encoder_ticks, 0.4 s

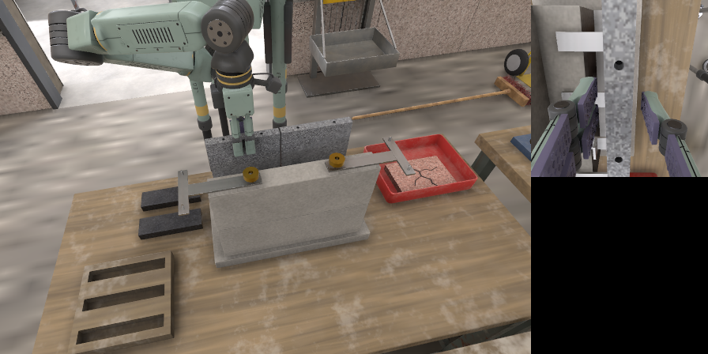R joints 58 114 -58 126 -52 98 -27, 523 83 247, 0 0 -100, -96 -27 0, 39. Torso joints 599. Base. Camera 1032 190 711, -66 -8 -75, -8 100 -4
2708,3343,1383,3486,1454,3167,1736,39,599,0,0,2048

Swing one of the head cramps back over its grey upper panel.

2694,3361,1404,3387,1466,3228,1685,42,598,0,0,2048
